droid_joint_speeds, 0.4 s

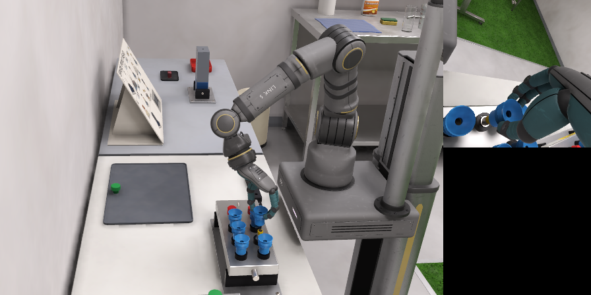R joints -72 21 -50 113 -130 -79 43, 299 233 162, 0 -1 -100, -73 69 -1, 26, tips 12 20 105, 20 58 105, 5 59 105. Torso joints 547. Base. Camera 546 1198 812, -14 -88 -45, -99 12 5

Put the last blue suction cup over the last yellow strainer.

[0.00, 0.00, 0.01, 0.00, 0.00, 0.00, 0.00, 0.86, 0.000, 0.000, 0.000, 0.000, 0.000, 0.000, 0.000, 0.000, 0.000, 0.000, 0.000, 0.000, 0.000]
